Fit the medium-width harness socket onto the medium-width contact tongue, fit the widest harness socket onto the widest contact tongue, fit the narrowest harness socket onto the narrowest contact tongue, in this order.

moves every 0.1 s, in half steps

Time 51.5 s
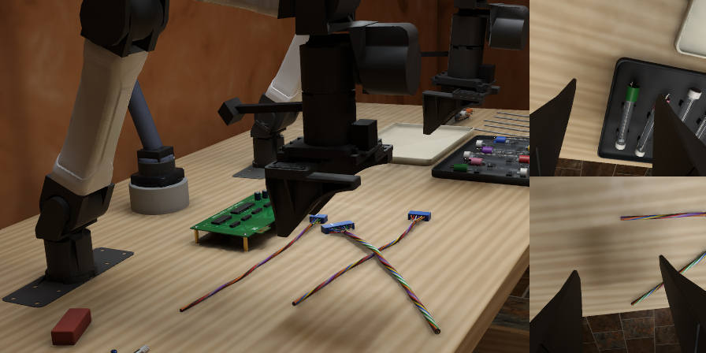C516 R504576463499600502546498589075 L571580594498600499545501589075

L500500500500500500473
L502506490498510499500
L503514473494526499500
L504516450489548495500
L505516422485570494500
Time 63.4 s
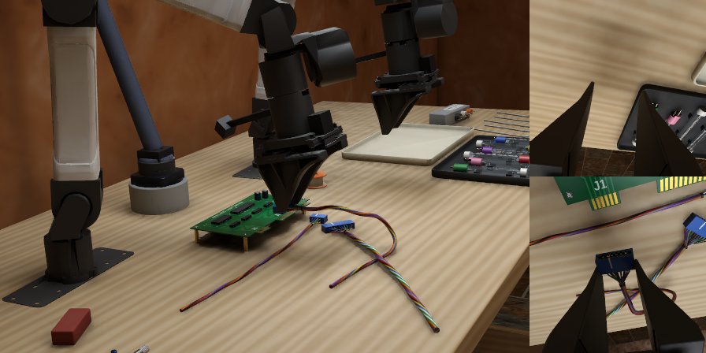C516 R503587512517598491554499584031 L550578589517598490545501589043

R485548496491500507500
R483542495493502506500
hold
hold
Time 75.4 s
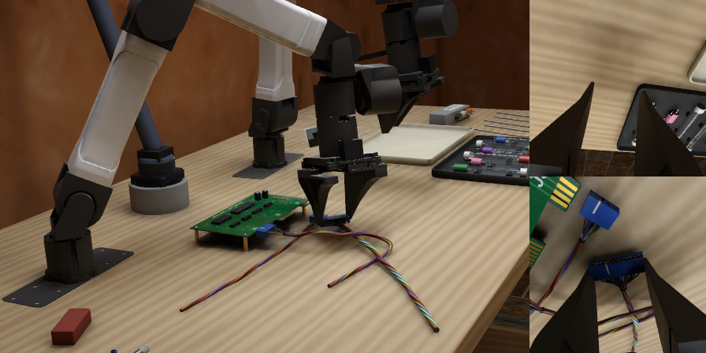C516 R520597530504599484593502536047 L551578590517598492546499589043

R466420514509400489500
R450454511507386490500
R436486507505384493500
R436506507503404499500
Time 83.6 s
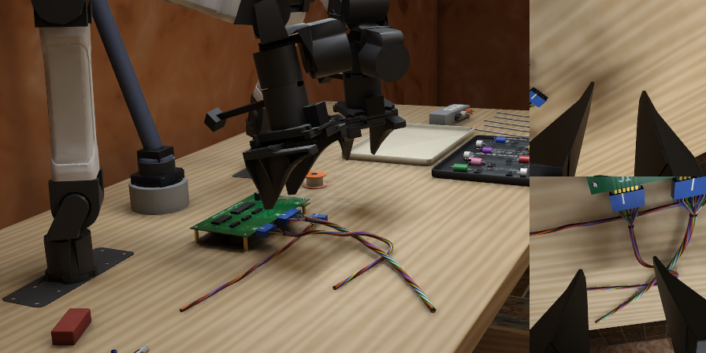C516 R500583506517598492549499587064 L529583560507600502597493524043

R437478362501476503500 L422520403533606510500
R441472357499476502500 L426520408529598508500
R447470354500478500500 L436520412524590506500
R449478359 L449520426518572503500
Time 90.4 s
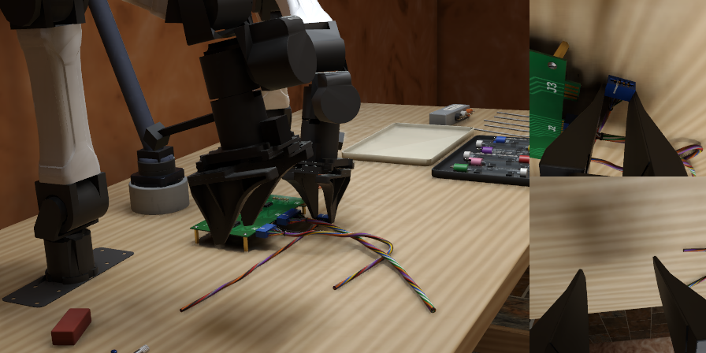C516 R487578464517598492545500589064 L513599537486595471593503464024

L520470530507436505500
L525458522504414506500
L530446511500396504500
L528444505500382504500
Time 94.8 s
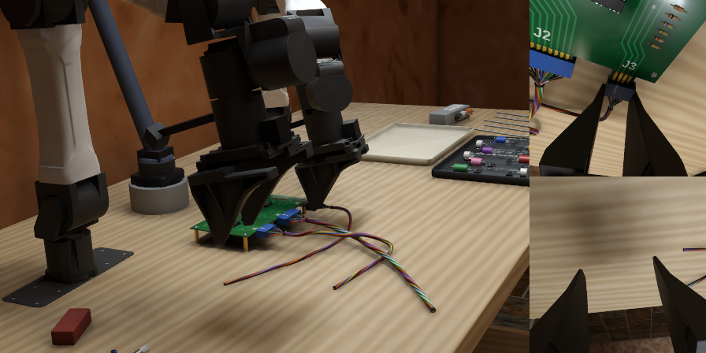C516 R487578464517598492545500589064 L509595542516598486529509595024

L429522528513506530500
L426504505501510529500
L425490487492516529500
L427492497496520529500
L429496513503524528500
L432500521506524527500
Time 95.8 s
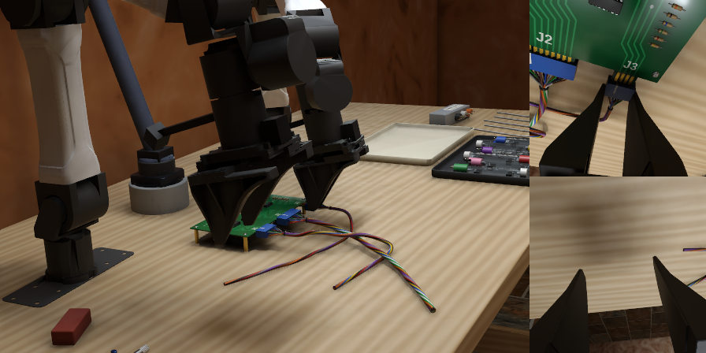C516 R487578464517598492545500589064 L509595541515598484534511594024

L387512602530522548500
L364510625542526555500
L358508635560528554500
L356504643572526550500
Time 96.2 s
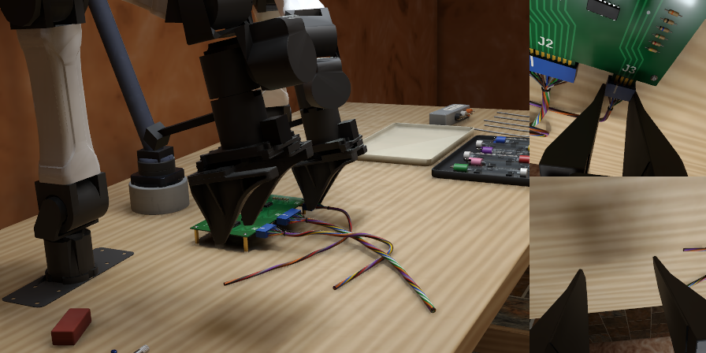C516 R487578464517598492545500589064 L507595541513597480536514592024

L360504645572518550500
L368504641568508551500
L371504638560504552500
L380506629552504551500
L408510598541504537500
L438512563527504524500
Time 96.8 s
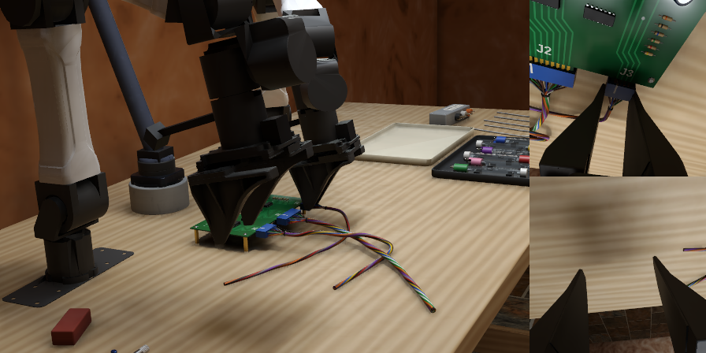C516 R487578464517598492545500589064 L506595542513598483537511592024

L466510538516500513500
L486508518507498505500
L487506514505498504500
L486506513
hold
hold
L505500493497496497500
L524494475489494489500
L528492471488494486500
L523492473
L507494483493498495500
L493496497498500499500
L489496500499500502500
hold
hold
L493498501500500500516
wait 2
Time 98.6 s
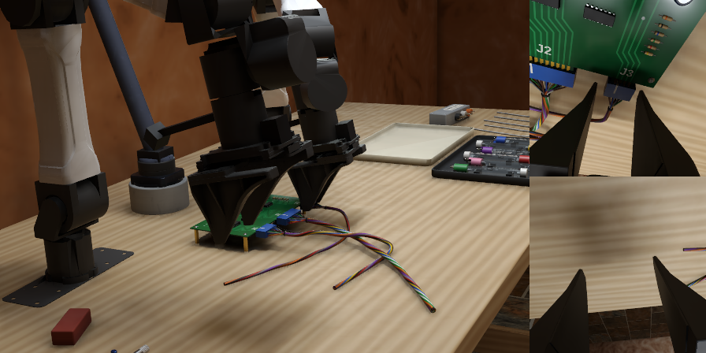C516 R487578464517598492545500589064 L508595542515597483536510593040

hold
L495494502
L500476511502502501500
L504454521506504502500
L504440537516508509500
L502422546526514515500
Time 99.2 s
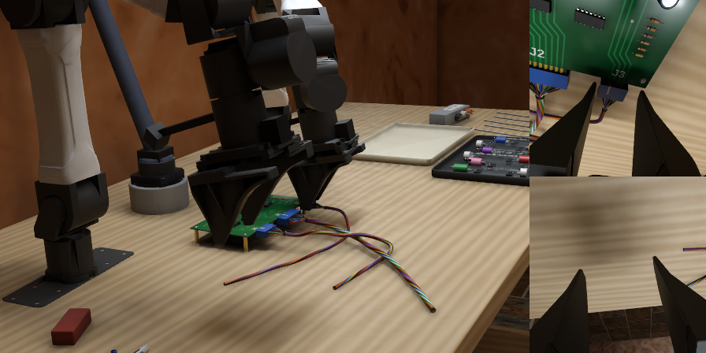C516 R487578464517598492545500589064 L509594544515598487536507593040

L500396550533520525500
L501386555537522531500
L504404541533520529500
L505438524528516525500
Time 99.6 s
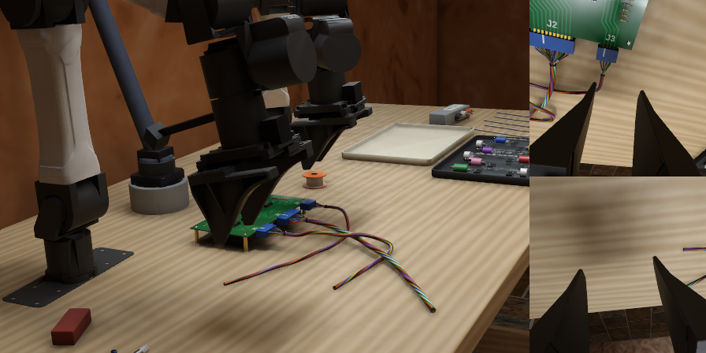C516 R487578464517598492545500589064 L511578545507599492542505591040

L500468520523512518500
L496490515
hold
hold
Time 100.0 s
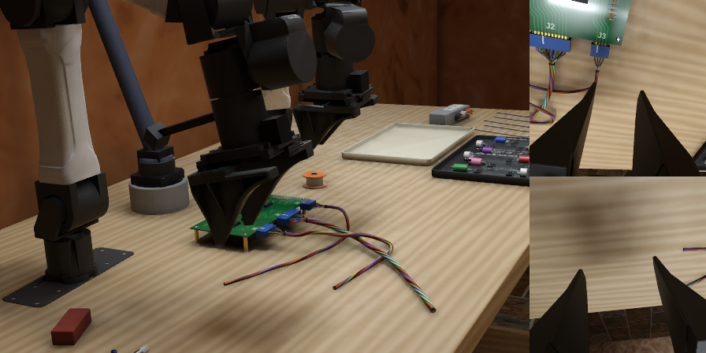C516 R487578464517598492545500589064 L511574547501600499545501589040

hold
hold
hold
hold
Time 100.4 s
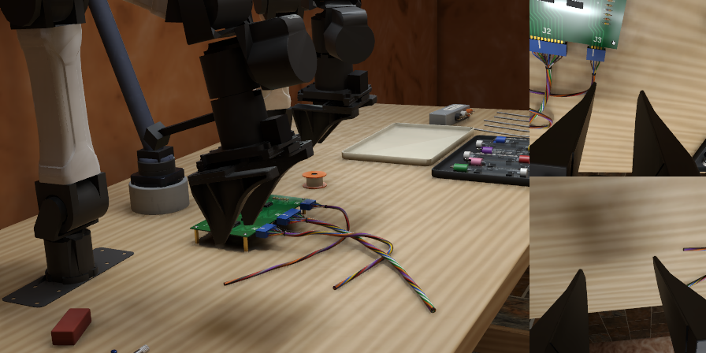C516 R487578464517598492545500589064 L511573548500600501546499589040

hold
hold
hold
hold
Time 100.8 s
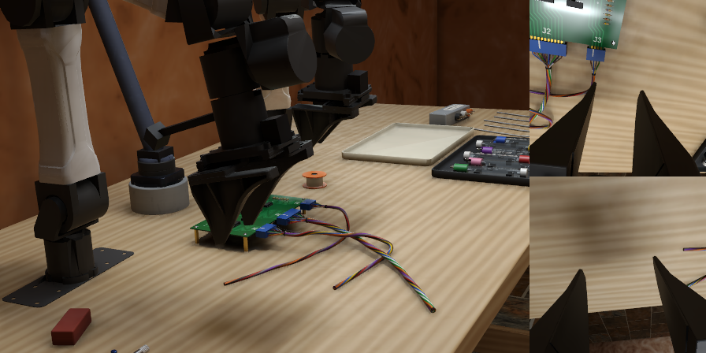C516 R487578464517598492545500589064 L511573548500600501546499589040

hold
hold
hold
hold
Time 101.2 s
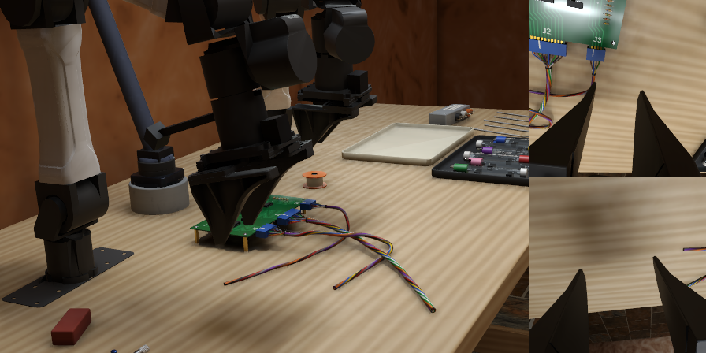C516 R487578464517598492545500589064 L511573548500600501546499589040

done
